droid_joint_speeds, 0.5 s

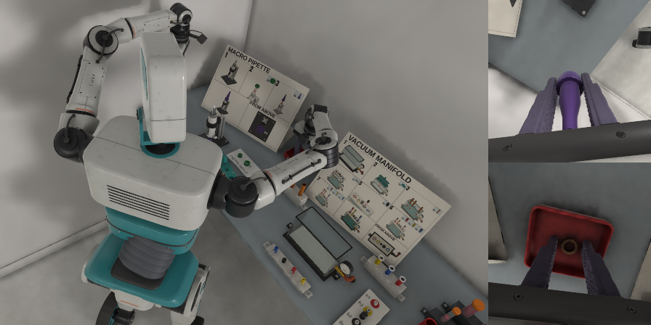R joints 99 43 -122 57 -70 73 -139, 576 -410 20, 0 0 -100, -53 -85 0, 37. L joints 124 12 -125 55 -49 90 129, 574 145 249, 0 0 -100, -99 -12 0, 37. Torso joints 307. Base. Camera -577 -281 1154, 67 6 -74, 26 -95 16

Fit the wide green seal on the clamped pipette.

[0.11, 0.02, 0.02, 0.03, 0.01, 0.12, 0.02, 0.71, 0.00, 0.00, 0.00, 0.00, 0.00, 0.00, 0.00, 1.00, 0.000, 0.000, 0.000, 0.000]
